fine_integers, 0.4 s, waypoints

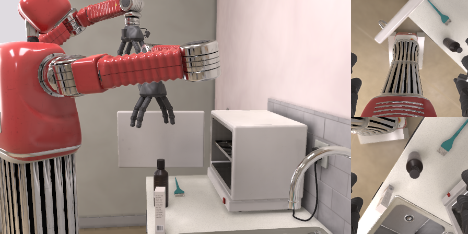R 324 -237 306, -4 -3 -100, 100 -9 -4, 126, tips 18 -74 147, 18 74 147, -18 74 147, -18 -74 147. L 398 -35 508, 0 0 -100, 0 -100 0, 126, tips 18 74 147, 18 -74 147, -18 -74 147, -18 74 147. Camera -431 -1082 506, 71 69 -16, 70 -72 0
32427,-23695,30583,-23088,-21150,788,12610,1842,-7384,14667,1842,7367,14673,-1842,7365,14673,-1842,-7366,14673,39808,-3533,50816,31411,27,-22,12610,1842,7400,14657,1842,-7403,14656,-1842,-7404,14655,-1842,7408,14654

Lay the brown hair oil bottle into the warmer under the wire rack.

32371,-23461,29716,-23168,-21573,1202,12610,1842,-6984,14667,1842,6967,14672,-1842,6965,14673,-1842,-6965,14673,39790,-3532,50823,31409,29,-2,12610,1842,7400,14657,1842,-7403,14656,-1842,-7404,14655,-1842,7408,14654
